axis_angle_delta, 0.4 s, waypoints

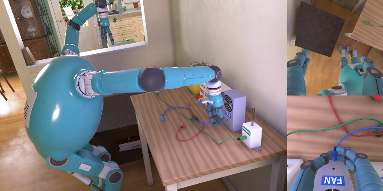R 519 -531 48, 6 -2 -100, 22 98 -1, 6, tips 0 -12 145, 12 11 146, -12 11 146. L 358 256 355, 0 0 -100, 0 -100 0, 126, tips 0 75 145, 12 -74 147, -12 -74 147. Base. Camera -169 -1236 665, 39 82 -42, 86 -49 -13

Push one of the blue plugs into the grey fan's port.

right position: 0.3 -0.1 0.0; rotation: -0.62 -0.74 -0.24 0.3; gripper: 0.0; thumb: 0.0 1.8 -0.9; index: 0.0 -1.4 -0.6; middle: 0.0 -1.3 -0.6
left position: 0.0 0.0 0.0
base: 0.0 0.0 0.0
